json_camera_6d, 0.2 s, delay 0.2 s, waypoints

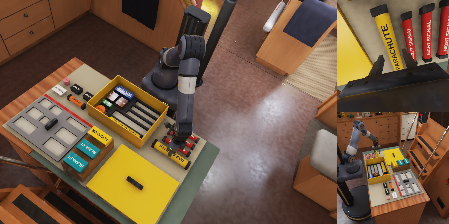R 25 194 1237, -19 55 81, 52 -65 56, 51. Base. Camera 1191, 19 -55 -81
{"arm": {"position": [0.025, 0.194, 1.237], "rotation": [-0.835, -0.526, 0.161, 0.516, -0.650, 0.558], "gripper": 0.051}, "base": [0.000, 0.000, 0.000]}

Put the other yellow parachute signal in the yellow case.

{"arm": {"position": [0.021, 0.201, 1.247], "rotation": [-0.836, -0.525, 0.162, 0.515, -0.647, 0.562], "gripper": 0.051}, "base": [0.001, 0.000, 0.000]}
